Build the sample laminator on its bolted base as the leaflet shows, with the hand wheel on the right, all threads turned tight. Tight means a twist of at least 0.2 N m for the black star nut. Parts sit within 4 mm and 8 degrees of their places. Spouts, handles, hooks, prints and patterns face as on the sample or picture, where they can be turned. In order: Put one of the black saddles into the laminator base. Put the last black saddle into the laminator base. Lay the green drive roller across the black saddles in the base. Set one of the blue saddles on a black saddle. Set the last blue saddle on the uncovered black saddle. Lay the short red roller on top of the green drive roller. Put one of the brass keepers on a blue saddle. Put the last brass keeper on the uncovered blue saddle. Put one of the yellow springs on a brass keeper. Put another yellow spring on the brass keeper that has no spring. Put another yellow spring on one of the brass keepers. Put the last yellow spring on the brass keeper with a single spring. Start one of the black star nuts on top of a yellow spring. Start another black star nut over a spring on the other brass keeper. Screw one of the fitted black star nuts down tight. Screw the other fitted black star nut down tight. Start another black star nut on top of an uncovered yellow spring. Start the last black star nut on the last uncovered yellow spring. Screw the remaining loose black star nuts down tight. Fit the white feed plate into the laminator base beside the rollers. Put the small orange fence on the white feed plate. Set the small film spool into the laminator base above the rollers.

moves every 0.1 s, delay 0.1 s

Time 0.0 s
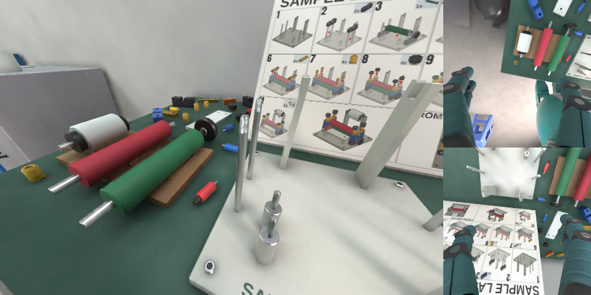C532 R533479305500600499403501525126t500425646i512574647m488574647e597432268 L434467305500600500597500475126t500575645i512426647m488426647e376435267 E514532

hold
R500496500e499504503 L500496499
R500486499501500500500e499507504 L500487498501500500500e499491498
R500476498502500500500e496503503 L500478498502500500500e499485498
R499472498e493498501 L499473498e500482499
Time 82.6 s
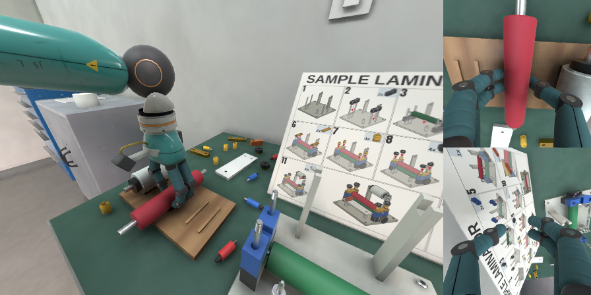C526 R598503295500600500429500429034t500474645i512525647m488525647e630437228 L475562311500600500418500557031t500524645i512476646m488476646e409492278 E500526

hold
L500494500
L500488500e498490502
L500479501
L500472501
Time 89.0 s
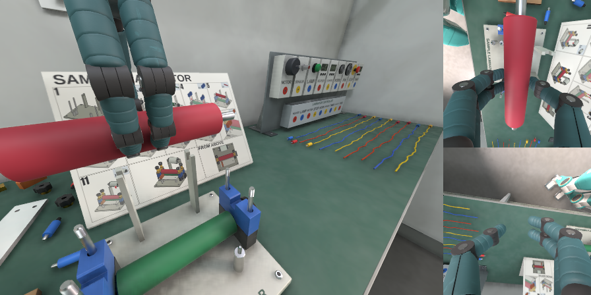C526 R598503295500600500429500429034t500474645i512525647m488525647e630437228 L482516282500600500443500582031t500524645i512476646m488476646e408467279 E500526

L510536499500501500500
L511541498
L510539498500501500500
L508529498
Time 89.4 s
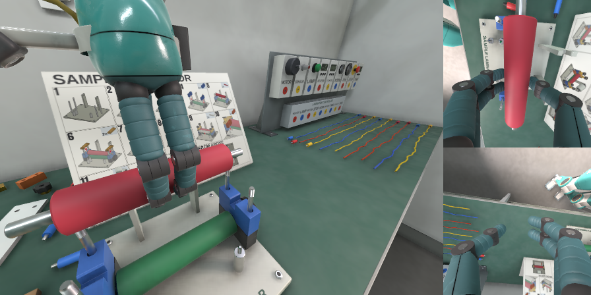C526 R598503295500600500429500429034t500474645i512525647m488525647e630437228 L486531282500600500444500583031t500524645i512476646m488476646e411476281 E500526

L505518498
L502507499501500500500
L501501500
hold
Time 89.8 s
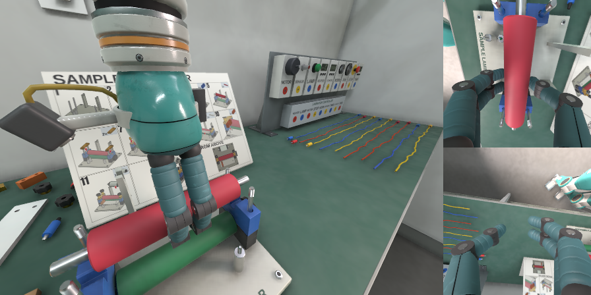C526 R598503295500600500429500429034t500474645i512525647m488525647e630437228 L488540281500600500445500583031t500524645i512476646m488476646e414482281 E500526

hold
L499501500
L499504501
L499508501499500501500
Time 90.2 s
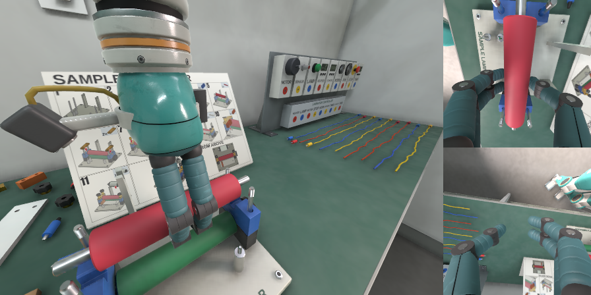C526 R598503295500600500429500429034t500474645i512525647m488525647e630437228 L488540281500600501445499583031t500524645i512476646m488476646e414482281 E500526

L500511501
L500513500
L500512500
L500511500
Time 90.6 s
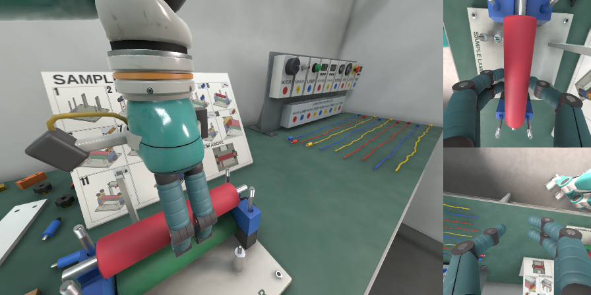C526 R598503295500600500429500429034t500474645i512525647m488525647e630437228 L488545282499600500445500583031t500524645i512476646m488476646e414485281 E500526

L500509500
L500506500
L500504500t500476490i500521493m500521492
L500503500t500492497i500507498m500508498
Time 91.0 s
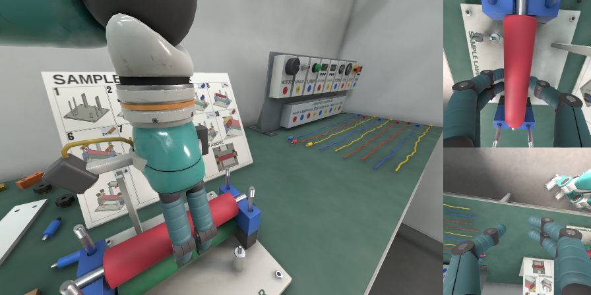C526 R598503295500600500429500429034t500474645i512525647m488525647e630437228 L488550282499600500445500583031t500524645i512476646m488476646e414488281 E500526

Lt500501500i500499500m500499500
Lt500502500i500498500m500498500
Lt500502500i500497500m500497500
Lt500503500i500496500m500496500
Lt500507500i500494500m500494500
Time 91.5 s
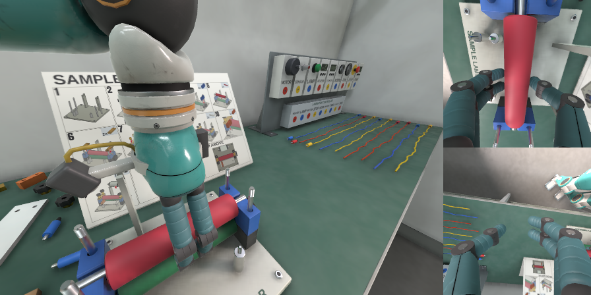C526 R598503295500600500429500429034t500474645i512525647m488525647e630437228 L488550282499600500445500583036t500527645i512473647m488473646e414488281 E500526

hold
L500497500t500504501
L500492500
L500482500
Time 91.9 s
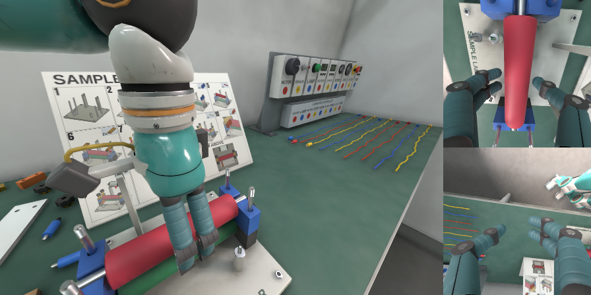C526 R598503295500600500429500429034t500474645i512525647m488525647e630437228 L488550282499600500445500583048t500533645i512468647m488468646e414488281 E500526

L500472500
L499464501
L497459501500499500500t500502500i500498500m500498500
L489461503500496500500t500510500i500490500m500490500
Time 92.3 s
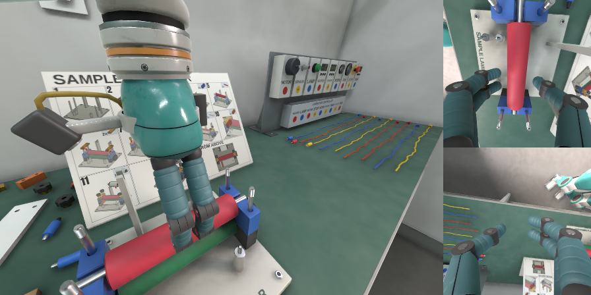C526 R598503295500600500429500429034t500474645i512525647m488525647e630437228 L488539282499600500445500583049t500533646i512468647m488468646e414482281 E500526

L480467506500492500500t500518500i500482500m500482500
L468476510500487500500t500520500i500480500m500480500e470480486
L457483512499483500500
L450488513499480500500
